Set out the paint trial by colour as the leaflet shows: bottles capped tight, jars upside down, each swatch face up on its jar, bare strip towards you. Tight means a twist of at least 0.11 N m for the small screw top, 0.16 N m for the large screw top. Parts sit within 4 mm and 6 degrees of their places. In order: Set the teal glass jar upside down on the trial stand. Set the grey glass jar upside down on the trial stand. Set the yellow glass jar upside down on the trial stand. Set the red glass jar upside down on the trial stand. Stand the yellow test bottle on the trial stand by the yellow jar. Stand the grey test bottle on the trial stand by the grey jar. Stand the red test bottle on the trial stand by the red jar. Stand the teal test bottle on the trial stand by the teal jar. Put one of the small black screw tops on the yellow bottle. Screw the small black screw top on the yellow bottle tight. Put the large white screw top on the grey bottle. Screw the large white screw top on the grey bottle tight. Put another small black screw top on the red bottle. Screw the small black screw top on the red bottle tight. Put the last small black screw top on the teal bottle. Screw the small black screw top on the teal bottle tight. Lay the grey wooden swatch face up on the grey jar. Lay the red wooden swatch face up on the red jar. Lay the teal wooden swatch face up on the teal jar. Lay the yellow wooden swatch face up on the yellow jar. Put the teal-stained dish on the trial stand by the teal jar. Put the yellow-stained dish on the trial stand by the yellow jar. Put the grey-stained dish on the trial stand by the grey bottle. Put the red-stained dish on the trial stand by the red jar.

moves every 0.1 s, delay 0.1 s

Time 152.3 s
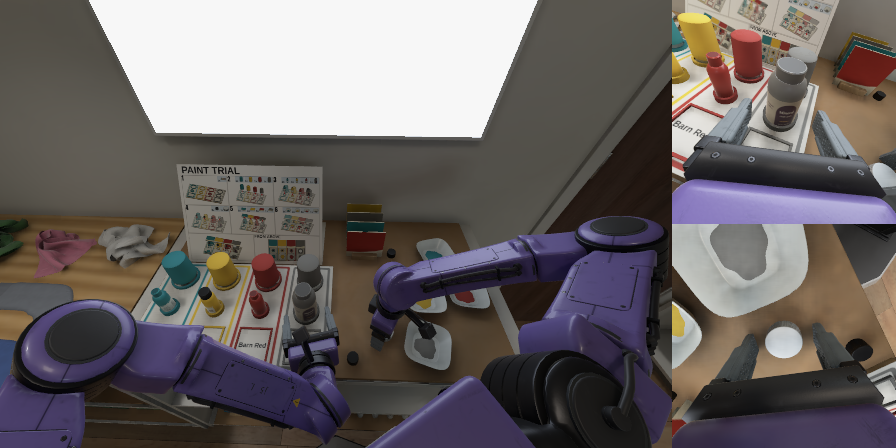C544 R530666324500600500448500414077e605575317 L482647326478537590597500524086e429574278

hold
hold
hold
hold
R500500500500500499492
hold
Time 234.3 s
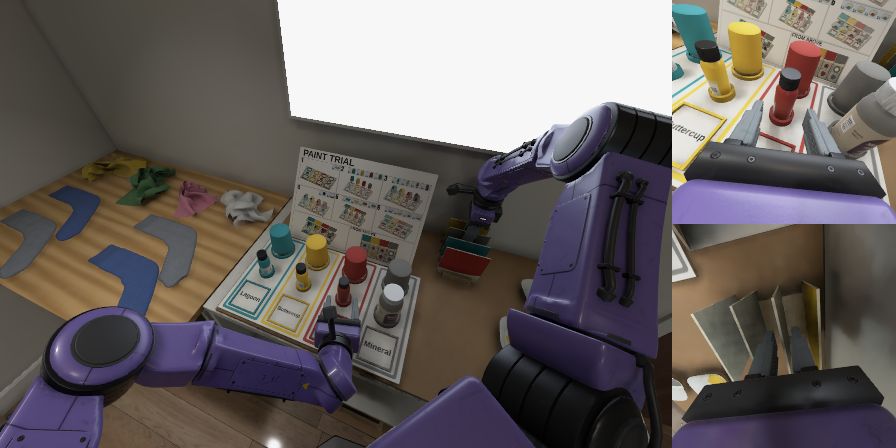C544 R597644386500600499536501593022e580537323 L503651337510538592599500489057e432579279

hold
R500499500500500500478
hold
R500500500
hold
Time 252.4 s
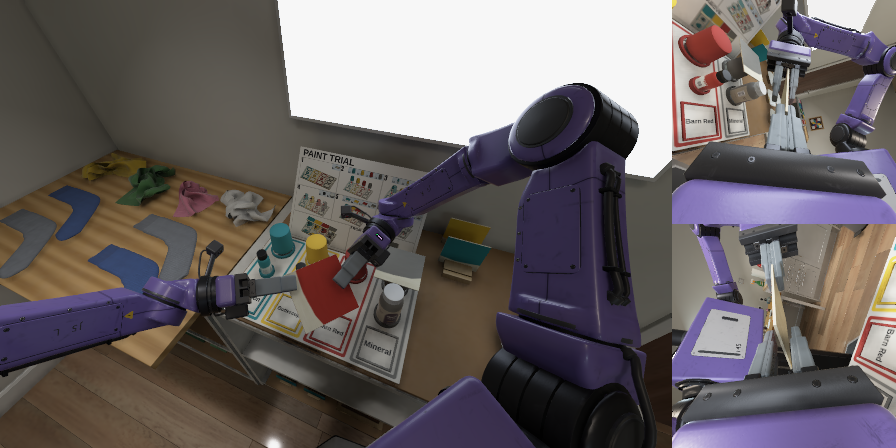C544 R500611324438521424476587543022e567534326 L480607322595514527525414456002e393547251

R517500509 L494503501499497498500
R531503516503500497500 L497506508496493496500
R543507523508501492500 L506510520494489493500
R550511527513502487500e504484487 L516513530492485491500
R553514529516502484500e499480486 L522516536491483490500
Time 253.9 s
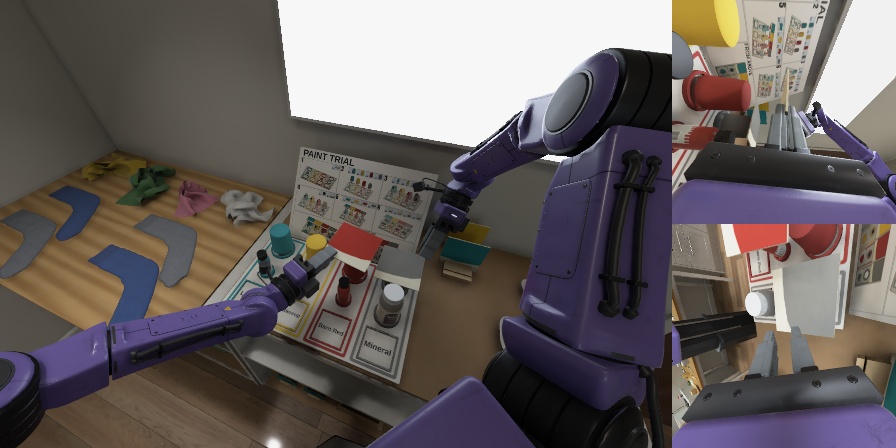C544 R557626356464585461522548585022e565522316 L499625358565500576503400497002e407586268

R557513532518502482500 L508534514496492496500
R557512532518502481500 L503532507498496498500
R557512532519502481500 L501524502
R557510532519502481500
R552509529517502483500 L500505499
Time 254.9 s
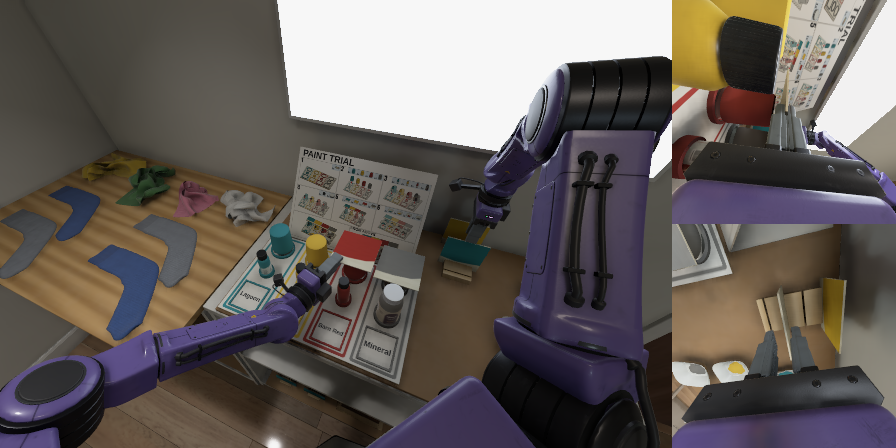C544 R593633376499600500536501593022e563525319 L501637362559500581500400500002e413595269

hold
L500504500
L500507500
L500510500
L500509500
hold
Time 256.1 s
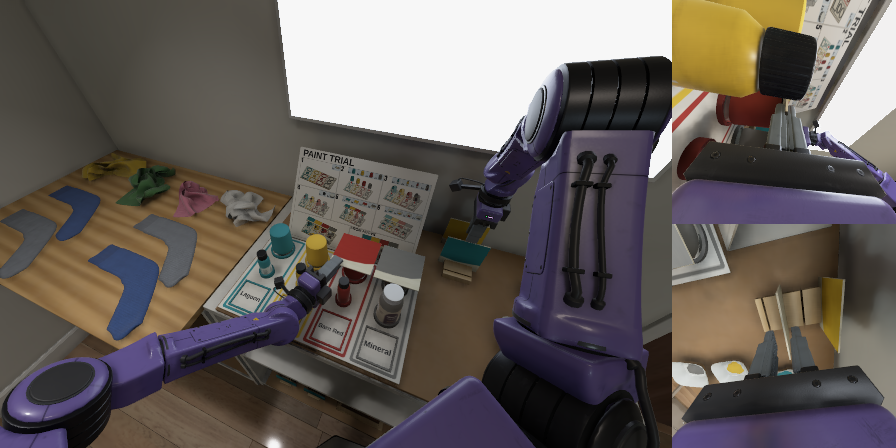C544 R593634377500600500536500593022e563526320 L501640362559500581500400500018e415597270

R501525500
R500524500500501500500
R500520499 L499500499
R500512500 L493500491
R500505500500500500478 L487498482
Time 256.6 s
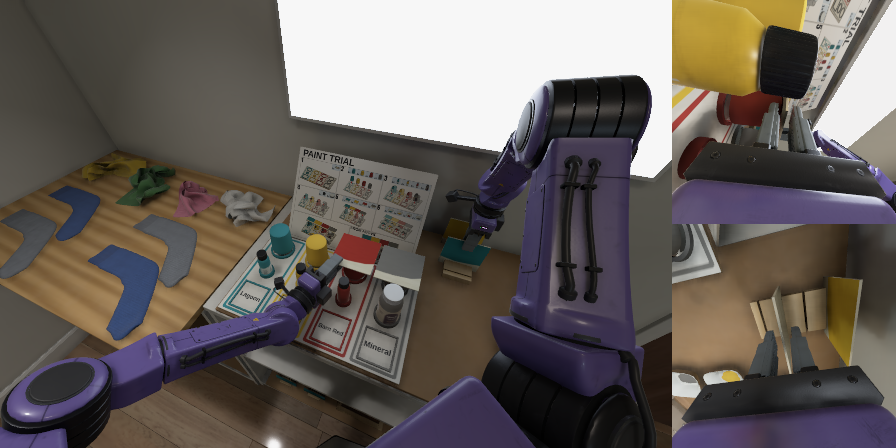C544 R593643376499600499537501593022e564530323 L501640361559500581500400500018e414597269

R500501500 L483487478e472491488
L485475480e472486489
L489468487e477482492
L495469492e484482495
L498479497e492488498
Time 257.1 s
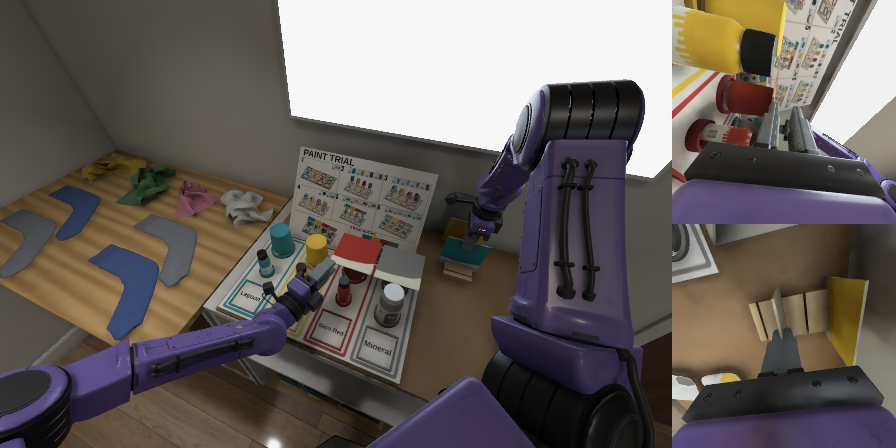C544 R593644377500600500536501593002e564531324 L496633354559500581500400500018e404591265

Le496493499
hold
L500499500
hold
hold
R500487500 L495496490500501496500
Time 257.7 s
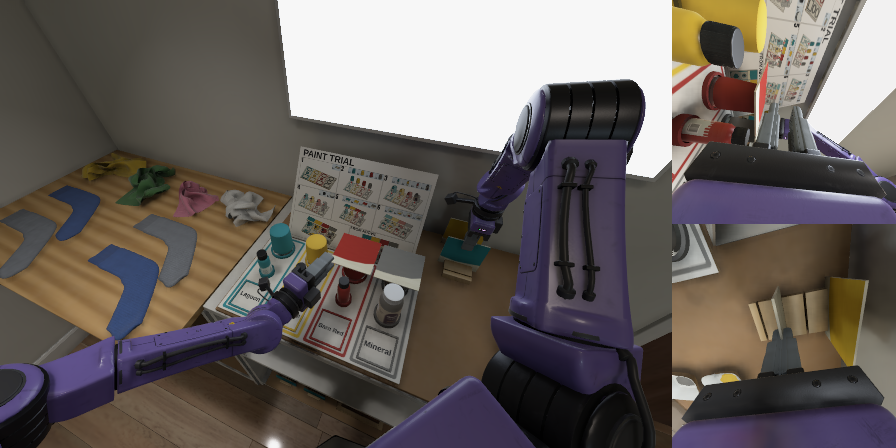C544 R593644377499600499537501593002e564531324 L495629354559500581500400500018e403589265

R499474500 L490492479500501491508
R497459499 L482488464499502485500
R492450496499499501500 L477484453499503481500
R480449488495498505500 L474482446499503479500e464510461
R466450481490497509500 L474480444499504478500
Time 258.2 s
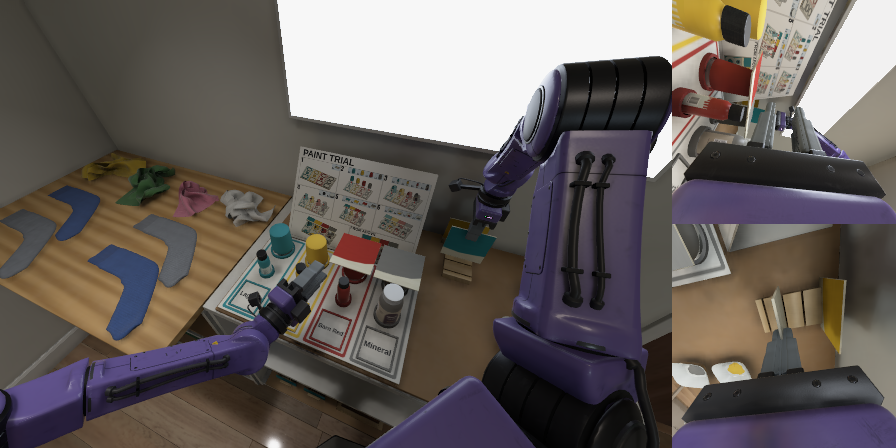C544 R591629376498600498536502593002e561523317 L489624340560489579481402502026e393591256

R455453476487497512500 L474480444499504477500
R450454474485497514500 L473480444499504477500
R448454473485496514500 L473481445498503478500
R447454473485496515500 L475482448499503479500
R448453473485496514500 L480486457499503483500
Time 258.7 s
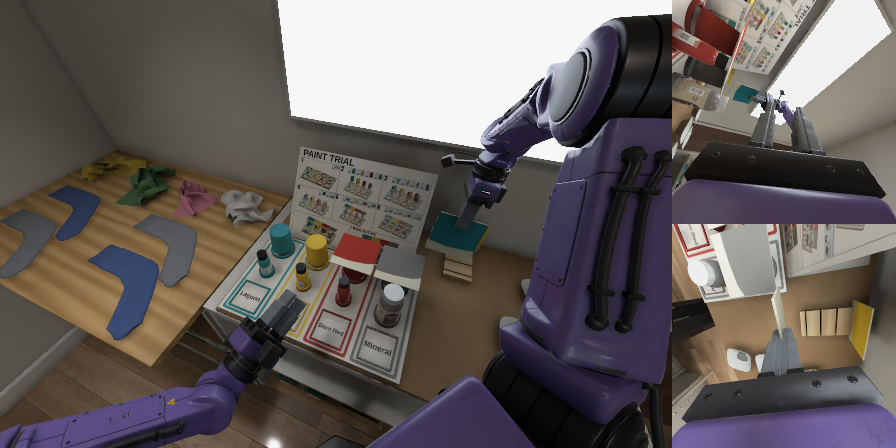C544 R571609365481596479529526592002e559514308 L478616317558473577451413505026e381593238

R448454473485496515500e494489484 L485490468498504484500
R447456473485496515500e491491486 L491494482487509475500e494499487
R444460472484496515500e485493489 L496497492474516462500e498496498
R440469470483496516500e489495492 L499499498464521451500e500493506
R437481468483496517500e494498497 L500500500461524447500
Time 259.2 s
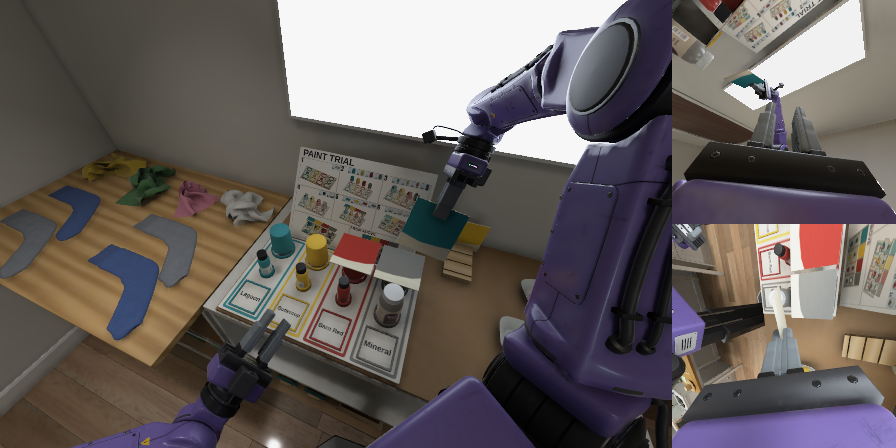C544 R549592353465584458516549585002e555510301 L474613308555466576423444531026e378592232

R437497468483496517500 L500500500460524446500
R438510469484496516500 L500500501460525446500
R440520469484496516500 L500500501459525446500
R440526470485496515500 L500500501459525446500e503490510
R441528470485497515500 L500500500459525446500
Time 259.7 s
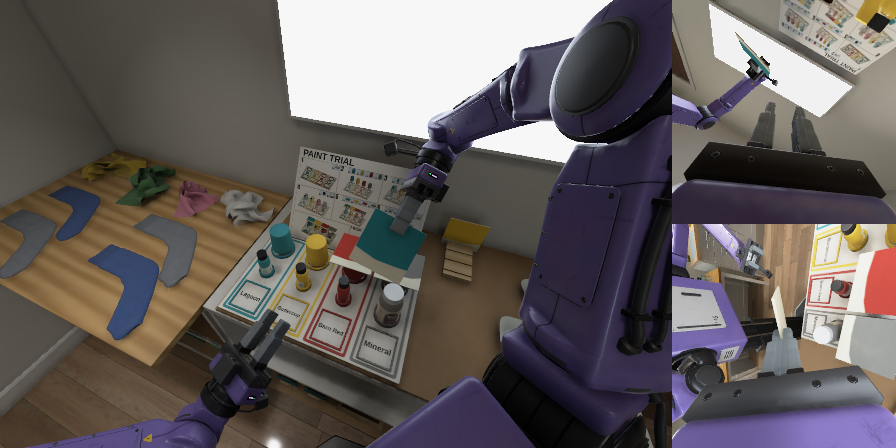C544 R524595340452563439498569572002e554512305 L474613308556466576434537565026e379587237

R442529471486497514500e490520529 L500500500461523448500
R444528472486497514500e494524531 L500500500472517463500
R447527474487497513500 L500500500485509480500
R456522478489498511500 L500500500
R467516484492499508500
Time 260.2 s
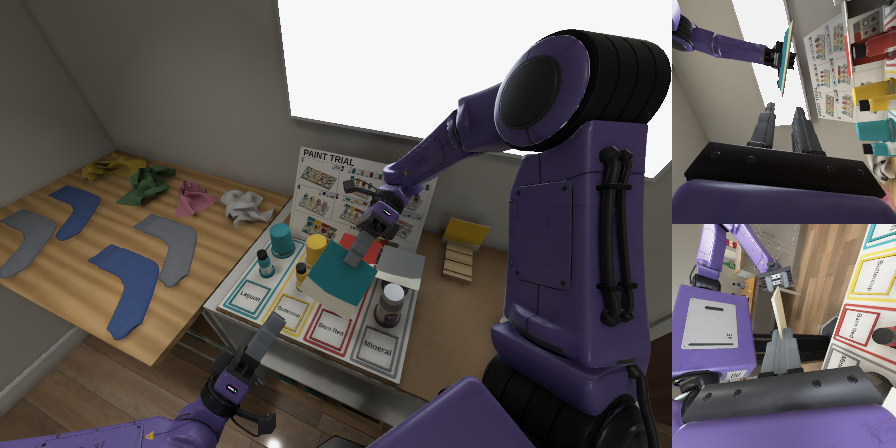C544 R502606328446540426481580557002e551521317 L474613308555466576477581553026e380584239

R481509490495500505500
L500500499500500500500
hold
hold
hold
hold
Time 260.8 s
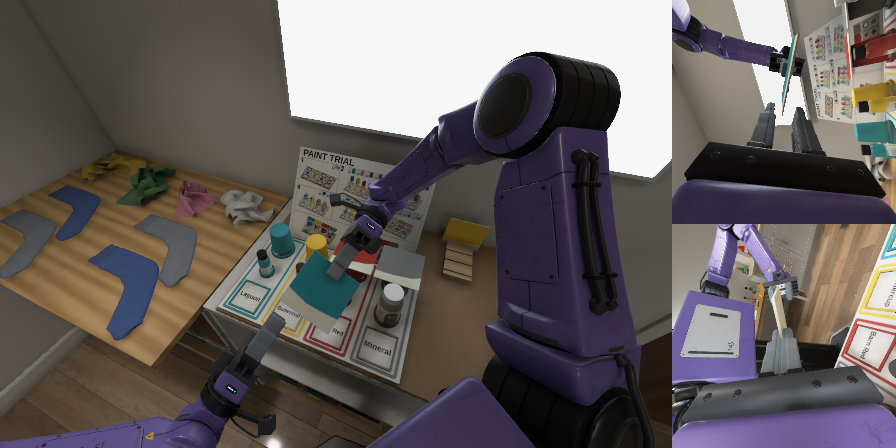C544 R497608326444534424477582553002e550524320 L474613308555466576477581553026e380584239

L503497506
L506494511
R500500500 L510492517
L512491519
L512492517
L510493514
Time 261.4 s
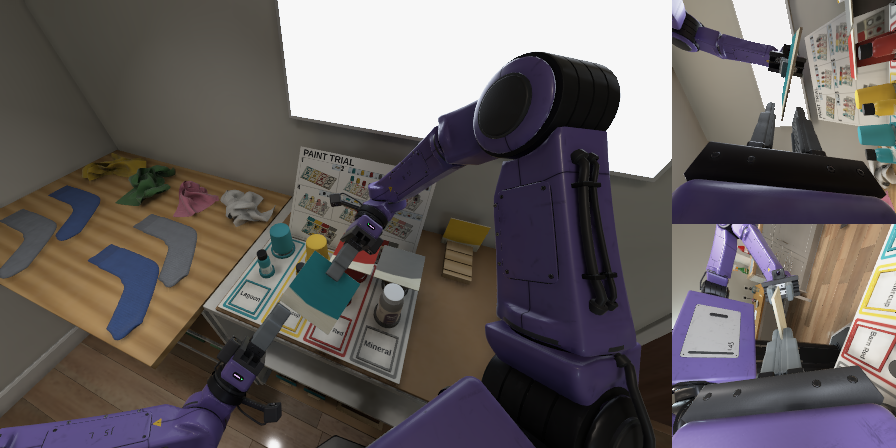C544 R497608326444534424477582553002e550524320 L477611314555466576477581553026e383583244

L507496508
hold
hold
hold
L500500500500500500474
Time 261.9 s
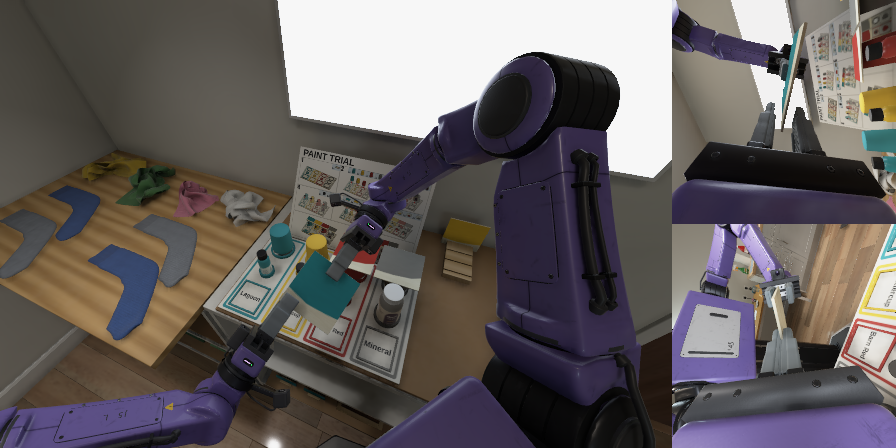C544 R497608326444534424477582553002e550524320 L479610317555466576477581553026e384583247

hold
hold
hold
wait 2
R500500500500500500520
hold
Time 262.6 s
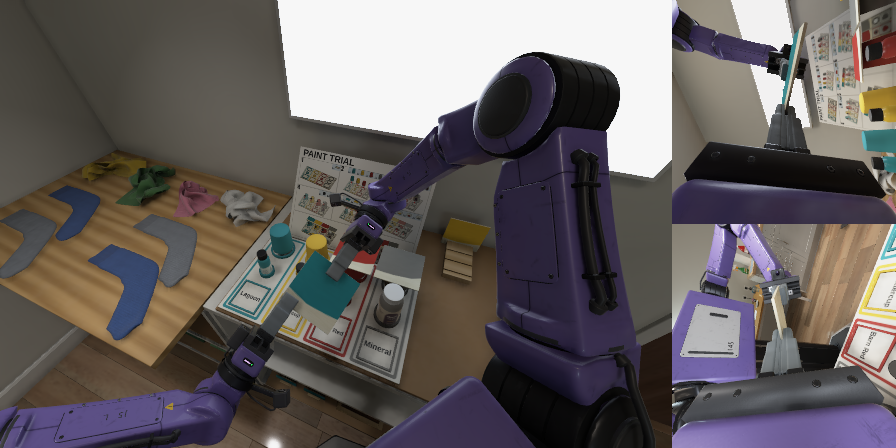C544 R497608326444534424477581553009e550524320 L479610317555466576477581553002e384583247

hold
hold
R504498504 L496501499
R510494513 L490505499499500499500
R523494523503501500500 L483508509496499497500
R536499531508504499500 L478510527492498496500
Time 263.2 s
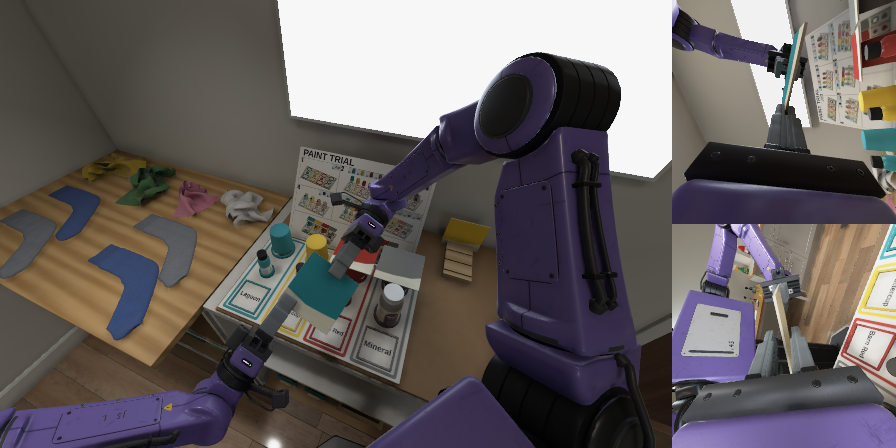C544 R499607328444534424477581553022e552525320 L478610316555466576477582553002e383583246

R548506534513507497500e515494494 L474512547489497494500e504492508
R556512535517509496500e513492492 L472512559486496494500e508490513
R559515534518509496500e512493492 L470513565485495493500
R560516534519509496500e513495494 L469513567484495492500
R560517534520510496500e514498495 L468513567485495492500
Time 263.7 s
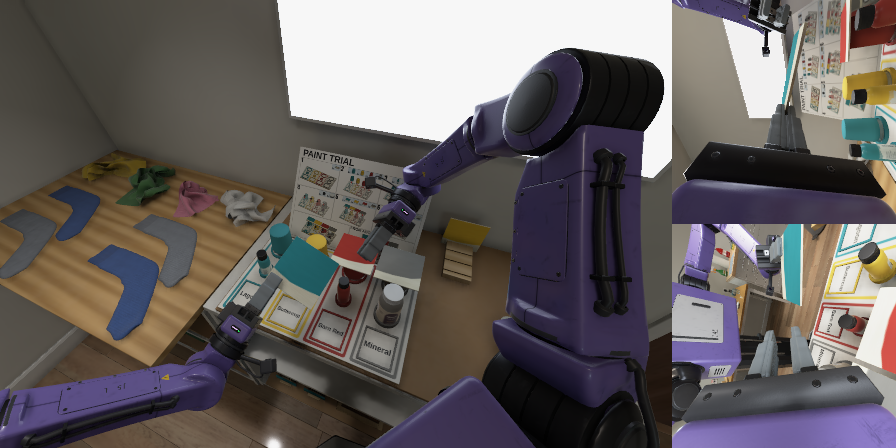C544 R519611343439550439486570570022e559523318 L466616337549475583483591538002e386579251

R561516535520510495500e515499496 L468513567485495492500
R562517535520510495500e516501498 L468513567484495493500
R562516535520510495500e517503499 L469513567484495493500
R562516535520510496500e519505501 L469514567484495493500
R561515535520510496500 L469515566485495493500
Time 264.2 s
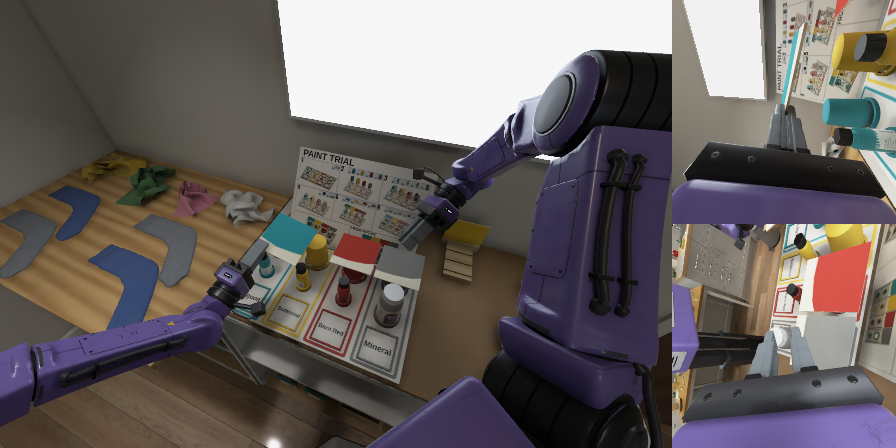C544 R544617357435567465501548588022e566524317 L453621364542488590492598516002e394577260

R562515536520510495500 L473520557486495493500
R562515536520510495500 L479528543489496495500
R562514536520510495500 L487533526493497497500
R562514536520510495500 L493534512
R563513536520510495500e526518502 L498527504
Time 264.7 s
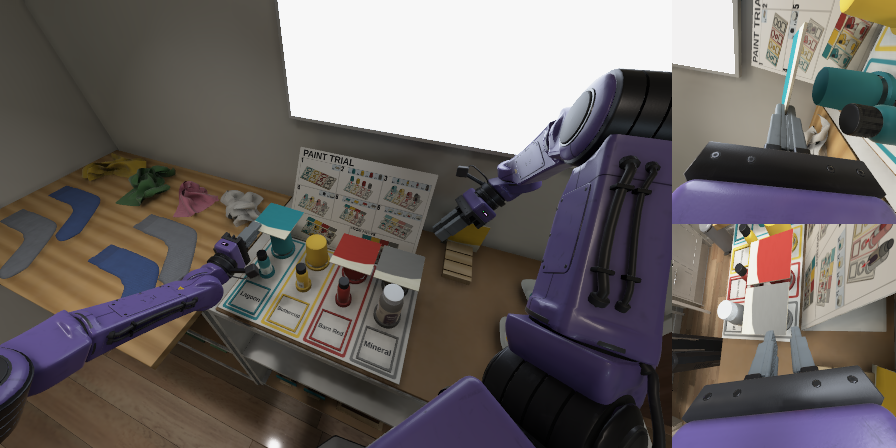C544 R569624372436576494516521596022e577529318 L443631384536500593500600501002e405583268

R563513536520511495500e527521502
R562513536520511496500e528523501 L500507500
R561512535520510496500
R554510531518509496500
R543508524514507496500
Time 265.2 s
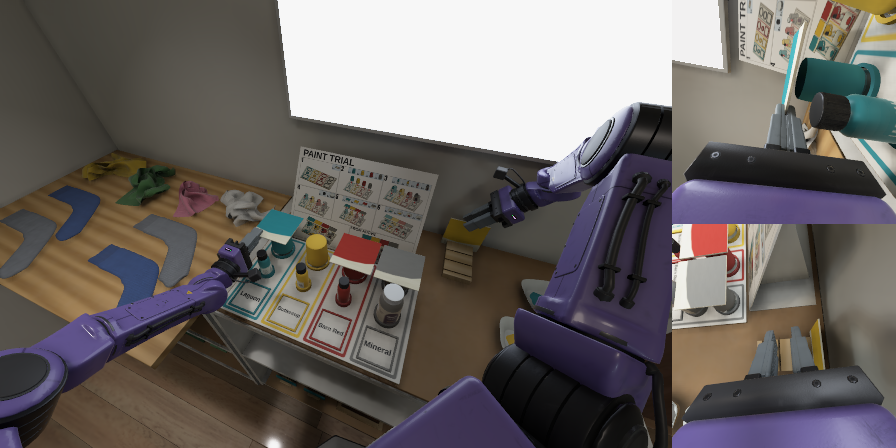C544 R595629387441577525530493595022e589538318 L443637384536500593500600500002e407586268

R528505516509505497500
R514502509505503499500
hold
hold
hold
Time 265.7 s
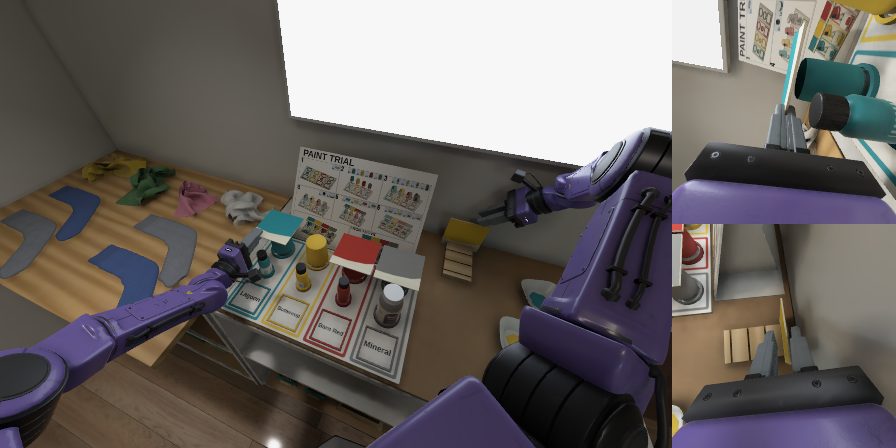C544 R604631393445575536536482592022e593542318 L443637384536500593500600500002e407586268

hold
R500500500 L500504500500500499500
L500507500
L500510500
L500509500
L500506500
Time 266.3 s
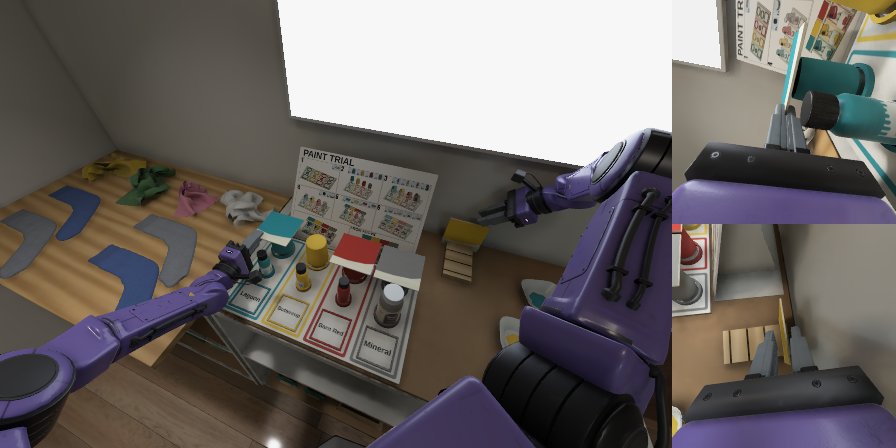C544 R604631393445575536536482592022e593542318 L443639385536500593500600500002e408588269

hold
hold
hold
R497508501498500500500 L500500500499500500516
R495517503496500501500
R492526504494500502500
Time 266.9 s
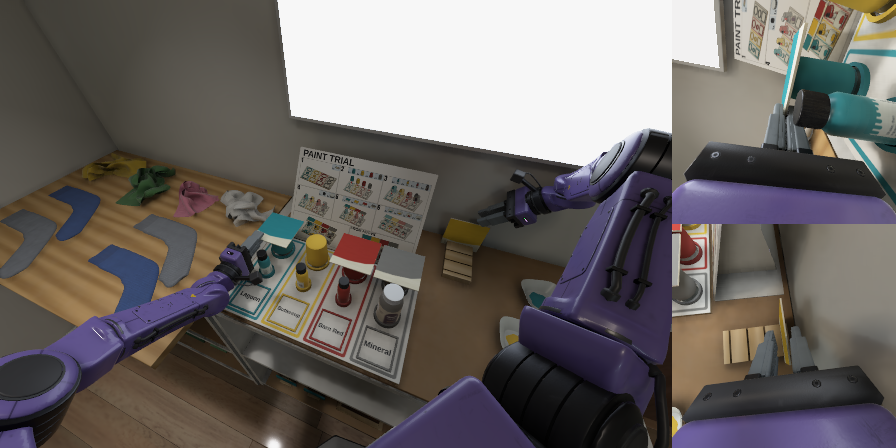C544 R604633393445576535536484592022e593544319 L443640385536500593501600500018e408588269

R491529505493500503500
R491528504493500503500
R492523503494500503500 L499500498
R495515502 L496500489
R498507501498500501478 L492498479e478495488
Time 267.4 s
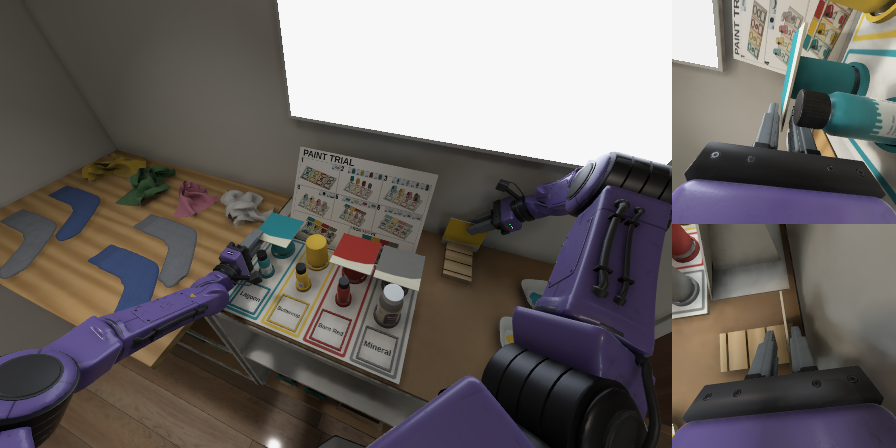C544 R600643395441576527536494593022e593553323 L443640384536501593501600499018e407588268

L489487475
L490475477
L493467484
L497469490
L499478496
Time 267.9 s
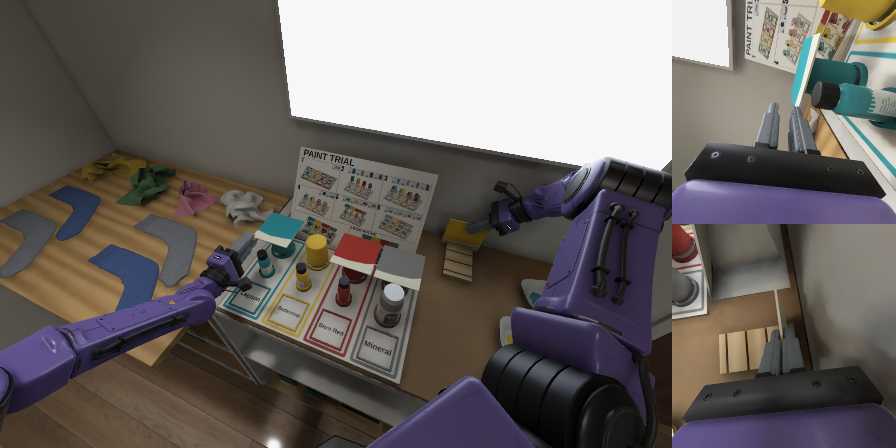C544 R600644395441576527536495593006e594554323 L440632376536501593501600499018e397579262

L500489499
hold
hold
hold
R500490500 L505497489503501501500
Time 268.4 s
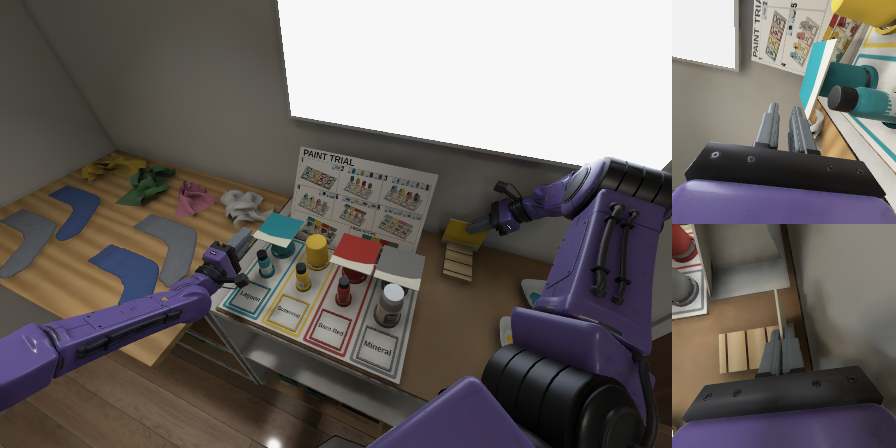C544 R600644395441576527536495593006e594554323 L440629375536501593500600499018e396577262

R499479500502500499500 L511494478506502502500
R499466501505500498500e492471493 L518491462509503504500
R497458498509500497500e490462489 L523488452512503506508
R487457487506499500500 L527487444513504507500
R474461474499498504500 L529486441514504507500e479504476
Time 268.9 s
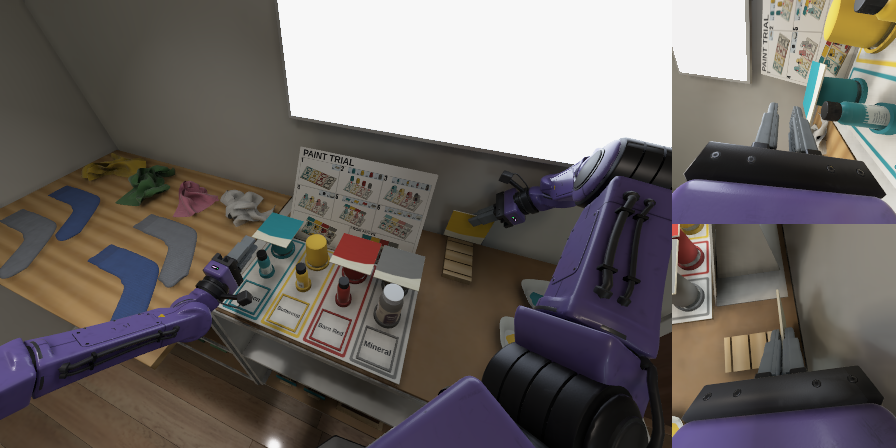C544 R599631394443575532536487593006e591543320 L447625361539492592494599511026e390577256

R462468461491497509500 L530486440515505507500
R456472454487496512500 L530486440515504507500
R452474450484495514500e480470488 L530486440515505507500
R451475449483495515500e473473493 L531486440515504507500
R450475450483495515500e469475496 L531486440515505508500
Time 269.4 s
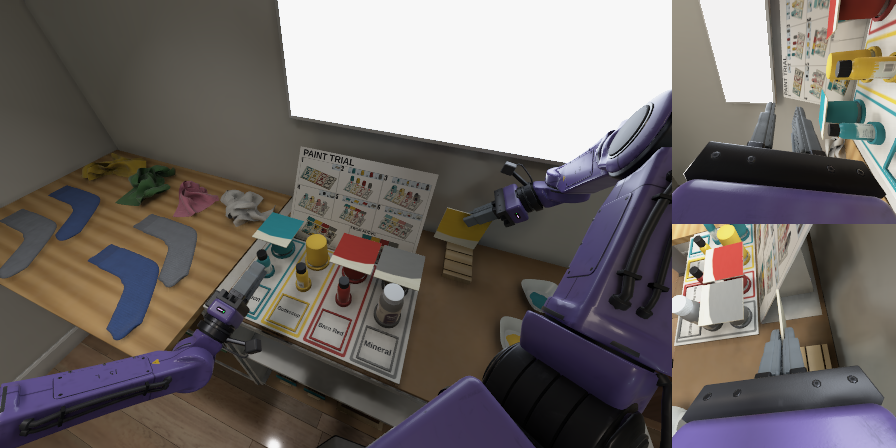C544 R582619377431570518532507595006e583527313 L459620336546478586485594531026e383579247

R450474450483495515500e468478495 L530487440515504508500
R450474450483495515500e468479494 L529487442514505507500
R451474449483495515500e471481492 L528488444513504506500
R451474450483495515500e472483491 L523489455511504505500
R450475451483495515500e476484489 L517493466508503504500
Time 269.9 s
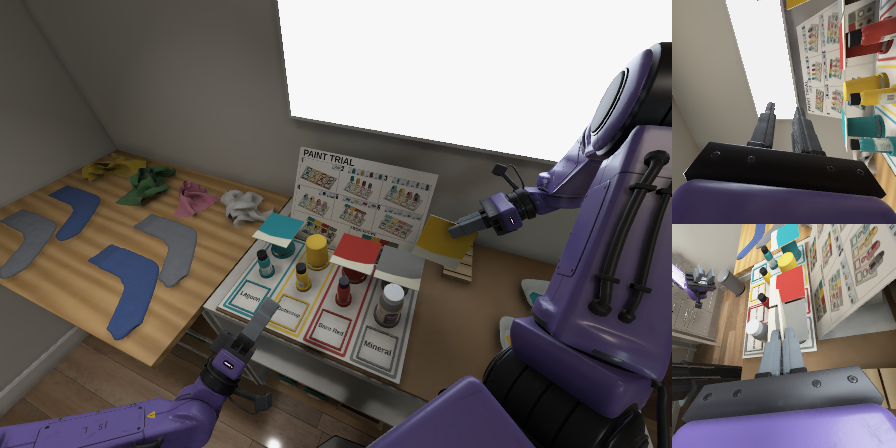C544 R562608356417556499522535591006e570518310 L471614313553468578478584549026e380584240

R446479454483494515500e475488492 L510496481505502502500
R443484457482494515500e478492495 L505498491503501501500
R439491463482494516500e484497500
R436497468482495516500e492501504
R435504474483495515500e498507511
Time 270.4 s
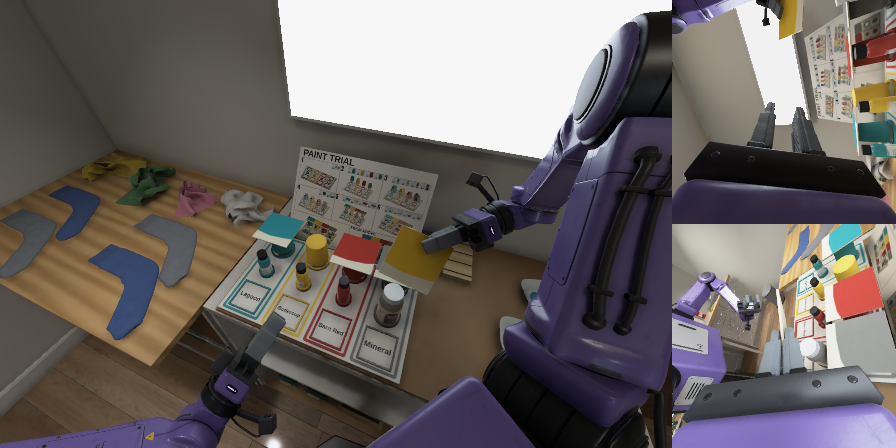C544 R539602339408535481506559581006e562515308 L474613308555465576477581554026e380585239

R434508478483495515500e501512517
R434511481483495514500e501518523
R434512482483496514500e500523527
R436512483484496514500e504528529
R439511484485496513500
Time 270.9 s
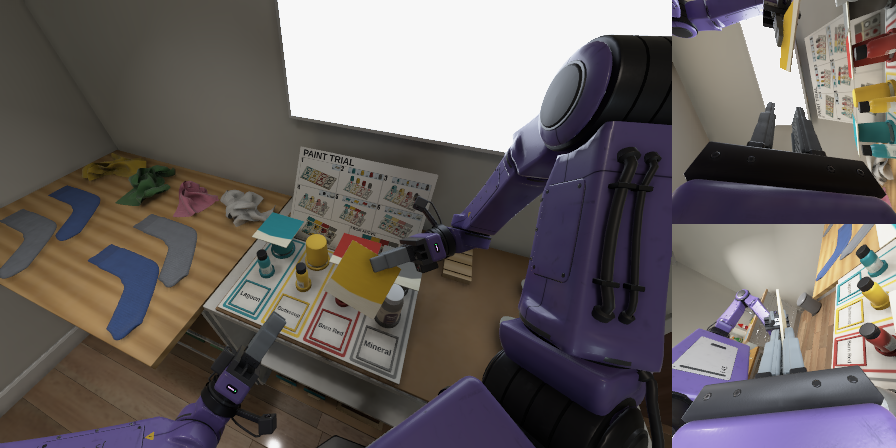C544 R512606330405510469487576564006e562522316 L474613308555465576477581554026e380585239

R450508487487497511500
R463506491491498508500 L500500500
R479504495494499505500
hold
R497500499
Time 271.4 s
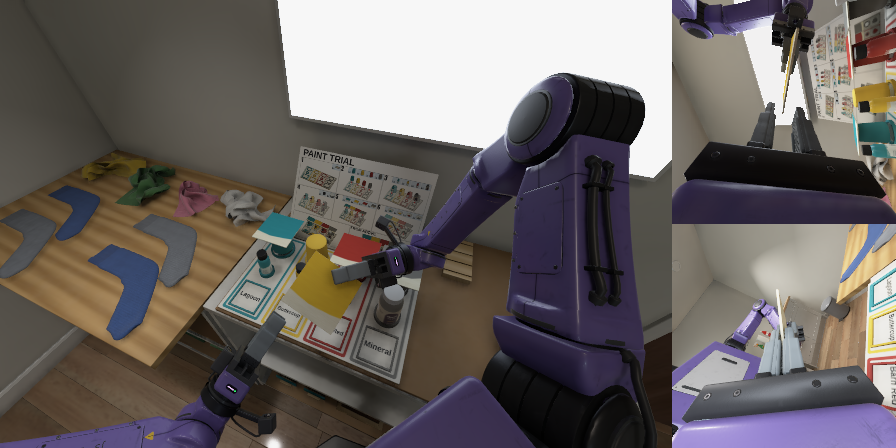C544 R497608326406496466477581553006e563530324 L474613308555465576477581554026e380585239

R499500499500500500500
hold
R500500500
hold
L501499501
L505497508
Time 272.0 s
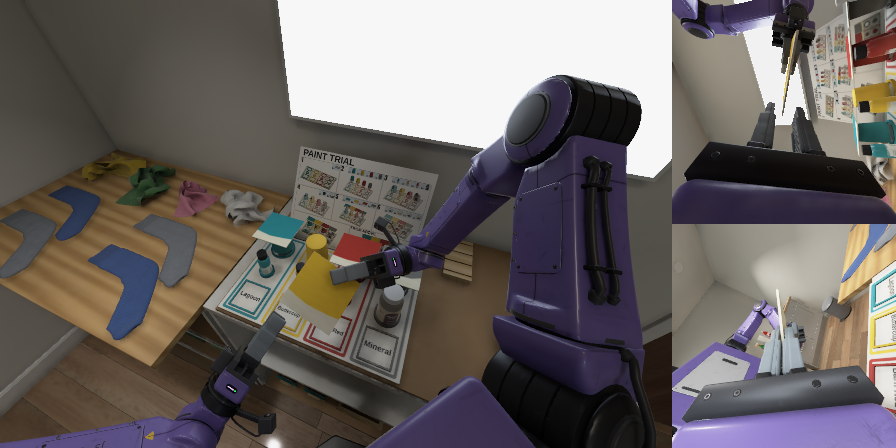C544 R497608326406496466477581553006e563530324 L474613308555465576477581554026e380585239

L510493516
L514491521
R500500500 L515491521
L511494514
hold
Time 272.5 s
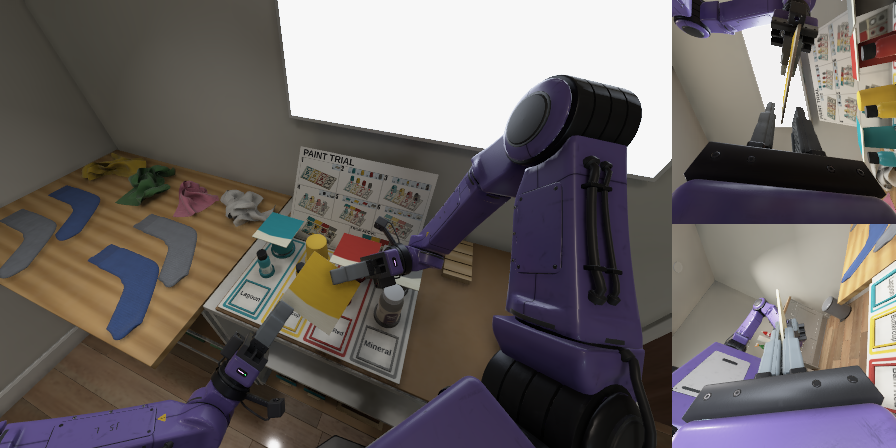C544 R497608326406496466477581553006e562530324 L478610315555465576477581554026e383584245

hold
hold
L500500500500500500474
hold
hold
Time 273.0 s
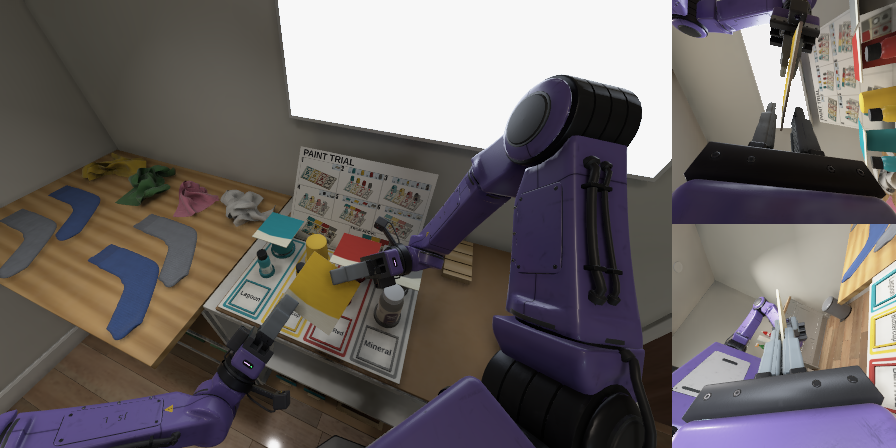C544 R497608326406496466477581553006e563530324 L479610316555465576477581554002e384584246

hold
hold
hold
R500500500500500500516
hold
hold
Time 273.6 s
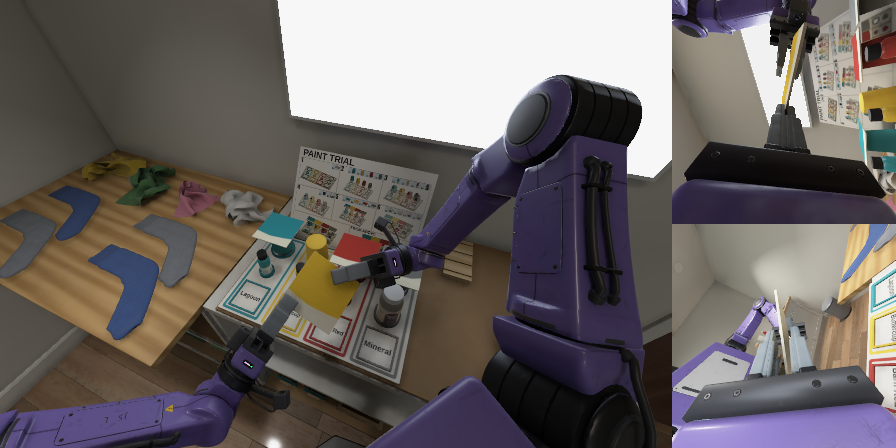C544 R497608326406496466477581553022e563530324 L479610316555465576477581554002e384584246

hold
R504498505 L497501499499500499500
R512493514 L493505499498499499500
R524491519502496499500e510496496 L490509509495498497500
R538492518505490498500e510497496 L491511528491497495500e505501507
R548496512509483497497e508498497 L494513548487496493500e512499518
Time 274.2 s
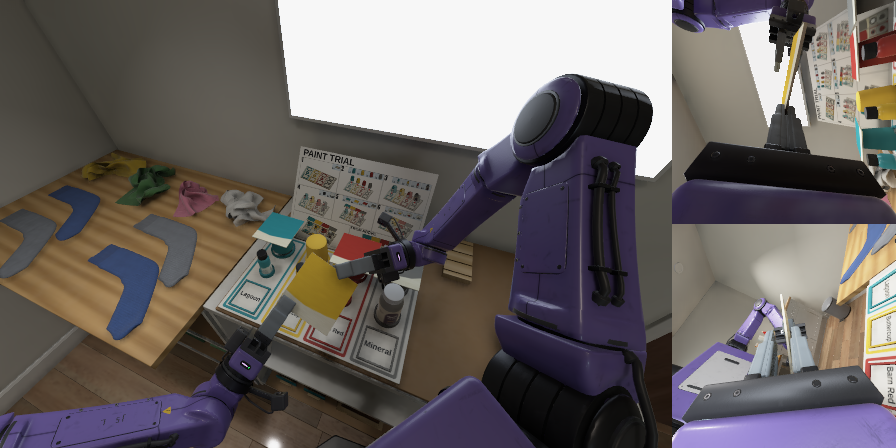C544 R502606330407497464476581554023e565530323 L477612317554467577478583551002e384584246

R553499507510479496500e509501498 L494516562483495493500e517497524
R555500504511477496500e509502499 L494517569481494493500
R555501502511477496500e508503500 L495516569480494492500
R556502502512477496500e507504501 L494515569480494492500
R556502502512477496500e506504501 L495516568481494492500
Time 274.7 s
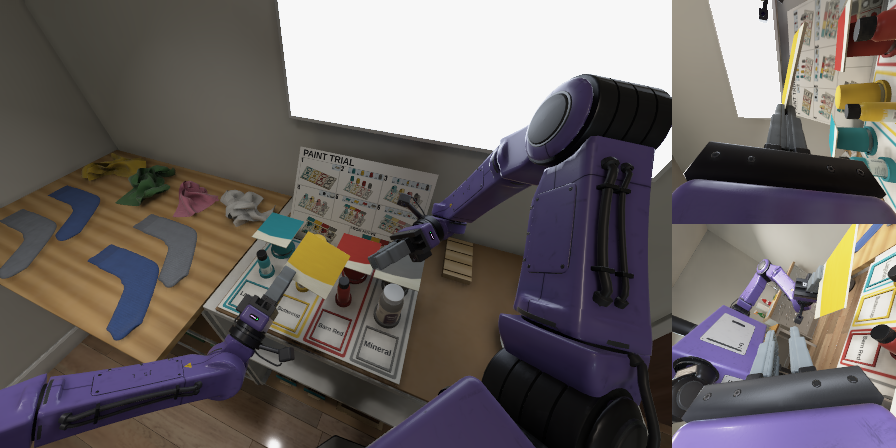C544 R523606333421509439465574557019e569530322 L474618343546479587487595529002e392583257

R557502503512477496500e505504501 L494516568481494492500
R556502504511477496500e504504502 L495518566482494491500
R556504504511477496500e501504503 L496522556484495492500
R556506504511477496500 L497529540488496494500
R555510505512477496500 L498533523
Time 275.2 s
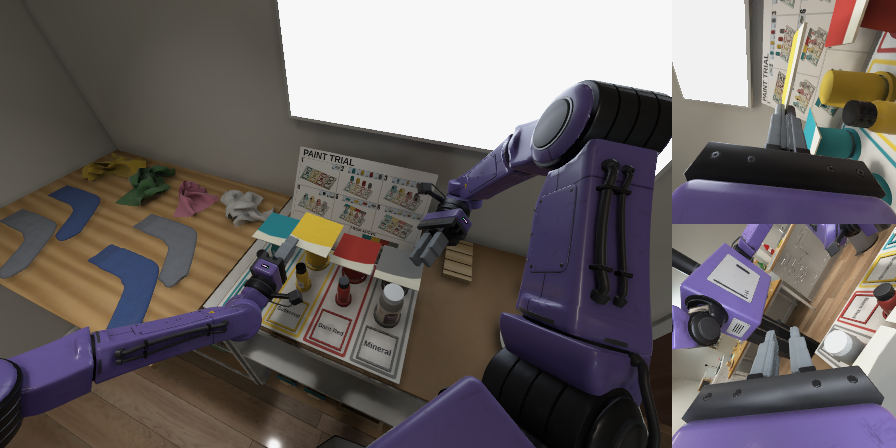C544 R547607335445525421451567555019e570532323 L472626369537496593498600505002e404584267

R553513505512477495500 L499532510
R552517505512477495500 L500525503
R551521505512477495500 L500514500499500500500
R550525505511477496500 L500506499
R549529506512477496500
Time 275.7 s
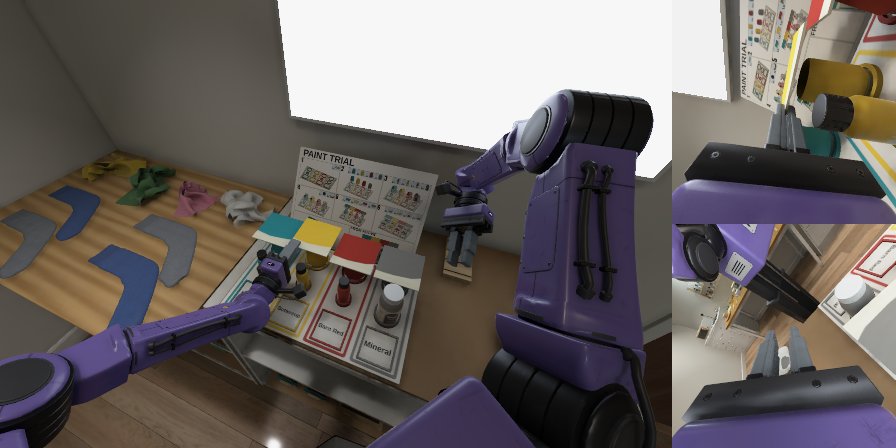C544 R569614338474542413438562549019e568535326 L472637373536500593500600500002e408589268

R548532507512477496500
R548534507512477496500
R548535508512477495500
R548535508512477495500e512507500
R547534509513477495500
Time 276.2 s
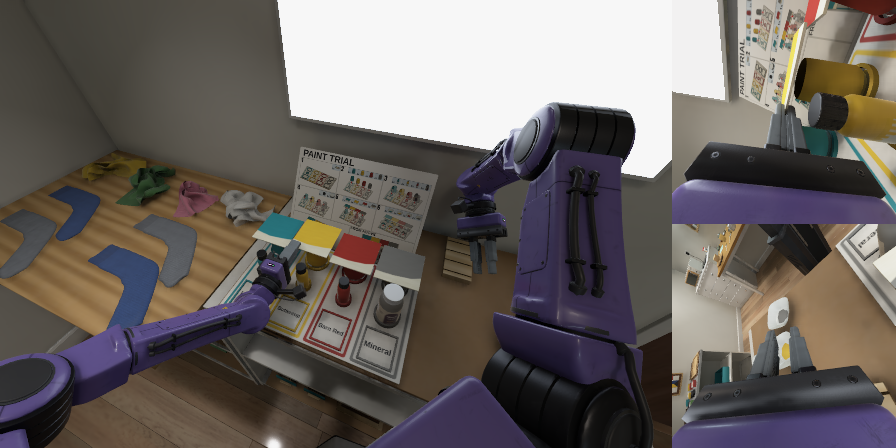C544 R589627341503556417428559537019e571539327 L472637373536500593500600500002e408589268

R547534509513476496500
R547534509513476496500
R547534510512476496500
R546534510512477496500e512506498
R546534511512477496500e513507498
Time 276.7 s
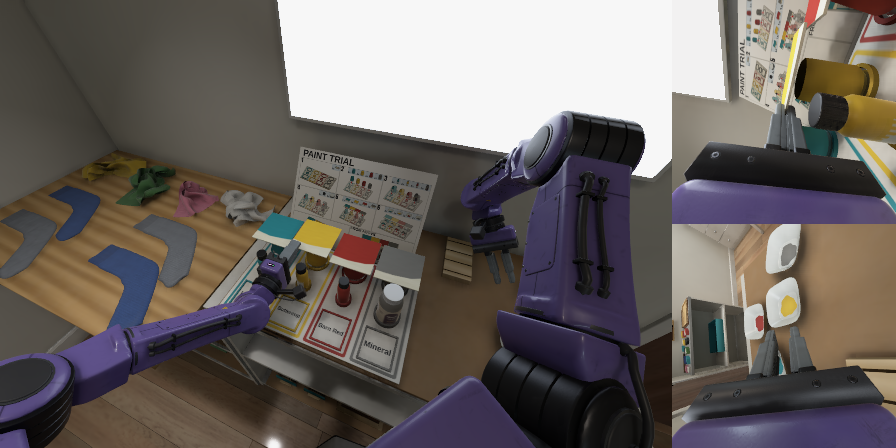C544 R608641345532568434422558522019e576542327 L472637373536500593500600500002e408589268

R542531510512478496500e512506498
R536526508510481496500
R525519506507486498500
R513511503504492499500
hold
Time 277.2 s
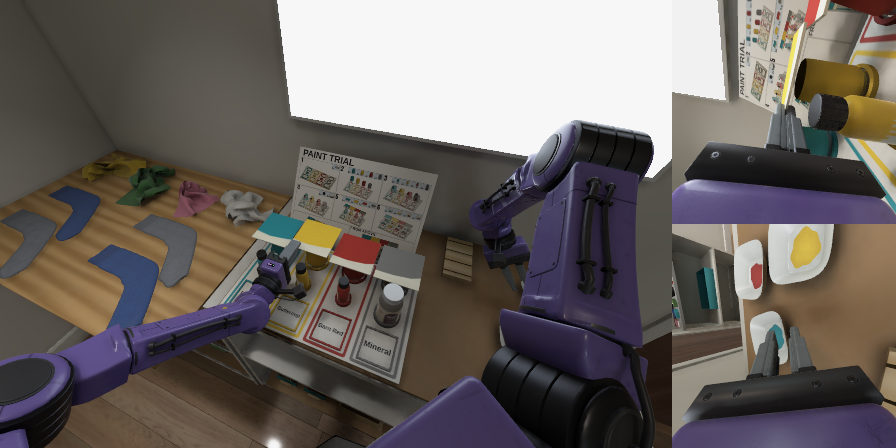C544 R624652349550574454420560510019e579544327 L472637373536500593500600500002e408589268

hold
hold
hold
L500503500
L499507500500500499500
L499510499
